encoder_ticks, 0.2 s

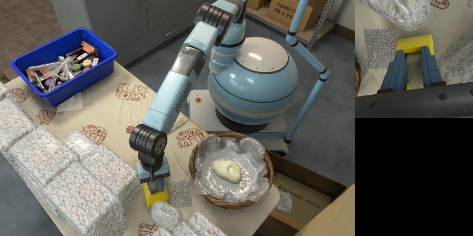R joints -72 62 -12 50 21 61 132, 489 861 109, -6 20 -98, 96 28 0, 25. Camera 428 1258 1003, -1 -61 -79, -100 0 1
1228,2753,1910,2616,2289,2740,3546,25

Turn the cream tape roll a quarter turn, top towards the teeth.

1243,2727,1933,2670,2312,2681,3512,21
